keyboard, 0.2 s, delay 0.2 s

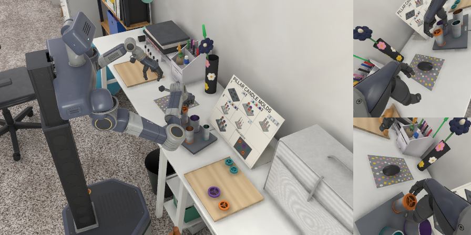R 24 1213 1503, 0 100 0, 38 0 92, 51, tips 15 13 124, 24 79 125, 6 79 126, -10 43 56, -22 41 51. L -155 1161 1721, 0 100 -1, -100 0 8, 55, tips 15 -12 125, 24 -82 125, 6 -81 125, -10 -40 66, -22 -39 59. Base. Camera 1323, -1 65 76, 100 1 0

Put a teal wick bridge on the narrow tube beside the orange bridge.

R> d13 r13 s20 e2 z6 ring 0 -1 5 little 0 -2 4
